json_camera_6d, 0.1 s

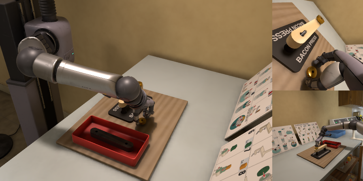R 20 98 819, -3 84 54, 60 -42 68, 39, tips 12 14 104, 20 65 105, 5 66 106, -8 34 55. Base. Camera 559, 3 -84 -54
{"arm": {"position": [0.020, 0.098, 0.819], "rotation": [-0.797, -0.346, 0.495, 0.604, -0.420, 0.678], "gripper": 0.039, "thumb": [0.012, 0.014, 0.104], "index": [0.020, 0.065, 0.105], "middle": [0.005, 0.066, 0.106], "ring": [-0.008, 0.034, 0.055]}, "base": [0.000, 0.000, 0.000]}

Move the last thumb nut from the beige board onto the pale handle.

{"arm": {"position": [0.020, 0.103, 0.822], "rotation": [-0.797, -0.346, 0.495, 0.603, -0.420, 0.678], "gripper": 0.039, "thumb": [0.012, 0.014, 0.104], "index": [0.020, 0.065, 0.105], "middle": [0.005, 0.065, 0.106], "ring": [-0.008, 0.033, 0.054]}, "base": [0.000, 0.000, 0.000]}
